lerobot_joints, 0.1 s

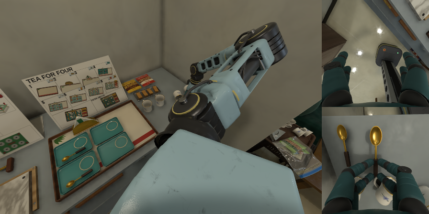R joints 52 123 -101 92 114 -48 -102, 120 -661 848, -1 0 -100, 50 86 -1, 6, tips 19 -10 131, 19 12 131, -19 11 131, -19 -11 131. L joints 58 88 -44 130 -82 101 -35, 346 330 1032, 0 0 -100, 22 -98 0, 112, tips 19 66 131, 19 -66 131, -19 -66 131, -19 66 131. Torso joints 701. Base. Head -67 49. Camera 81 -73 1399, 26 -60 -75, -92 -40 0
{"right_j1.pos": 52.2, "right_j2.pos": 123.1, "right_j3.pos": -101.2, "right_j4.pos": 91.9, "right_j5.pos": 114.3, "right_j6.pos": -48.1, "right_j7.pos": -102.3, "right_grip.pos": 5, "right_thumb_x.pos": 18.5, "right_thumb_y.pos": -10.3, "right_thumb_z.pos": 131.1, "right_index_x.pos": 18.6, "right_index_y.pos": 12.0, "right_index_z.pos": 131.0, "right_middle_x.pos": -18.6, "right_middle_y.pos": 11.4, "right_middle_z.pos": 130.9, "right_ring_x.pos": -18.6, "right_ring_y.pos": -10.8, "right_ring_z.pos": 131.0, "left_j1.pos": 57.7, "left_j2.pos": 88.2, "left_j3.pos": -44.3, "left_j4.pos": 129.8, "left_j5.pos": -82.1, "left_j6.pos": 100.7, "left_j7.pos": -35.2, "left_grip.pos": 100, "left_thumb_x.pos": 18.6, "left_thumb_y.pos": 66.1, "left_thumb_z.pos": 131.0, "left_index_x.pos": 18.6, "left_index_y.pos": -66.1, "left_index_z.pos": 131.0, "left_middle_x.pos": -18.6, "left_middle_y.pos": -66.1, "left_middle_z.pos": 131.0, "left_ring_x.pos": -18.6, "left_ring_y.pos": 66.1, "left_ring_z.pos": 131.0, "t1.pos": 701.2, "forward.pos": 0.0, "left.pos": 0.0, "turn_left.pos": 0.0, "pan.pos": -66.6, "tilt.pos": 48.8}

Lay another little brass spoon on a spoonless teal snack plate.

{"right_j1.pos": 46.1, "right_j2.pos": 125.0, "right_j3.pos": -93.0, "right_j4.pos": 103.4, "right_j5.pos": 109.7, "right_j6.pos": -47.0, "right_j7.pos": -79.1, "right_grip.pos": 0, "right_thumb_x.pos": 18.5, "right_thumb_y.pos": -6.8, "right_thumb_z.pos": 129.7, "right_index_x.pos": 18.6, "right_index_y.pos": 5.7, "right_index_z.pos": 128.7, "right_middle_x.pos": -18.6, "right_middle_y.pos": 5.1, "right_middle_z.pos": 128.6, "right_ring_x.pos": -18.6, "right_ring_y.pos": -4.6, "right_ring_z.pos": 128.6, "left_j1.pos": 57.7, "left_j2.pos": 88.2, "left_j3.pos": -44.3, "left_j4.pos": 129.8, "left_j5.pos": -82.1, "left_j6.pos": 100.7, "left_j7.pos": -35.2, "left_grip.pos": 100, "left_thumb_x.pos": 18.6, "left_thumb_y.pos": 66.1, "left_thumb_z.pos": 131.0, "left_index_x.pos": 18.6, "left_index_y.pos": -66.1, "left_index_z.pos": 131.0, "left_middle_x.pos": -18.6, "left_middle_y.pos": -66.1, "left_middle_z.pos": 131.0, "left_ring_x.pos": -18.6, "left_ring_y.pos": 66.2, "left_ring_z.pos": 131.0, "t1.pos": 701.2, "forward.pos": 0.0, "left.pos": 0.0, "turn_left.pos": 0.0, "pan.pos": -66.5, "tilt.pos": 48.8}
